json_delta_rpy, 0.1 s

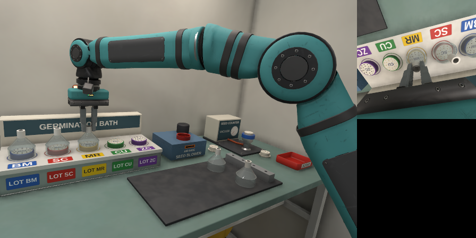R 858 392 142, 0 0 -100, 4 100 0, 18. Base. Camera 138 582 354, 78 -59 -22, -58 -81 9

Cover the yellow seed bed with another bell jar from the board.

{"arm": {"position": {"x": 0.0, "y": 0.0, "z": 0.4}, "grip": 0.31}}
